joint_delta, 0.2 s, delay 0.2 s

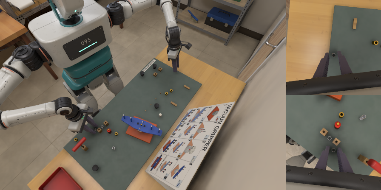R joints 87 64 -100 132 -105 71 30, 371 -207 28, 16 13 -98, 65 -76 0, 28. L joints 94 87 -102 121 -105 77 -118, 392 419 49, 19 9 -98, 42 -91 0, 30. Torso joints 336. Base. Camera 774 -196 863, -39 33 -86, 67 74 -2

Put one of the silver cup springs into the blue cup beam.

R502501502501503502500472 B500500500
